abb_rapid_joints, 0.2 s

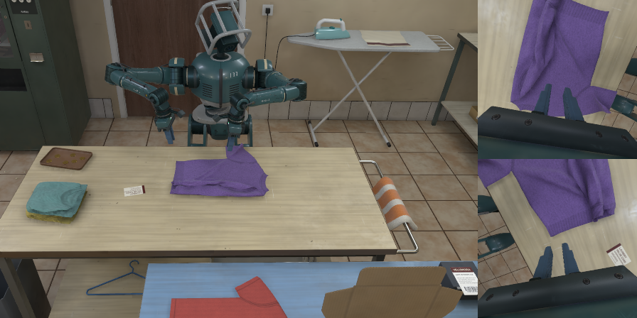R joints 120 54 -110 106 113 -81 -31, 442 -216 1005, 3 17 -98, 99 -17 0, 20. L joints 105 22 -93 85 104 -83 -24, 505 37 1014, 8 -17 -98, -100 -6 -7, 24. Torso joints 340. Base. Camera 2000 -14 2050, -80 5 -59, 4 100 3
T_ROB_R: MoveAbsJ [119.5,53.7,-110.1,106.3,112.8,-80.7,-31.4], vmax, fine, tool0;
T_ROB_R: g_MoveTo 19.8;
T_ROB_L: MoveAbsJ [105.5,22.4,-93.1,85.0,104.4,-83.3,-24.5], vmax, fine, tool0;
T_ROB_L: g_MoveTo 24.0;
Set_torso [339.5];
Set_base [0.0,0.0,0.0];

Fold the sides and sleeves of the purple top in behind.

T_ROB_R: MoveAbsJ [120.8,50.7,-111.1,105.7,114.3,-79.4,-29.8], vmax, fine, tool0;
T_ROB_L: MoveAbsJ [105.4,28.1,-92.4,87.8,106.7,-85.9,-25.8], vmax, fine, tool0;
Set_base [0.0,-0.1,0.0];
